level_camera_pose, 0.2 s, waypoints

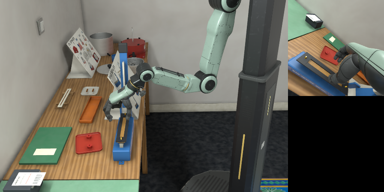R -151 794 1314, -5 100 3, -100 -5 -2, 62, tips 19 15 149, 30 97 150, 8 96 150, -14 49 79. Base. Camera 941, -2 46 89, 100 4 0
R462698579495600503400495498062t500500500i500500500m500500500r500500500 B500500500

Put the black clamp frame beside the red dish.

R467701578496600500400496501060t500499500i500499500m500499500
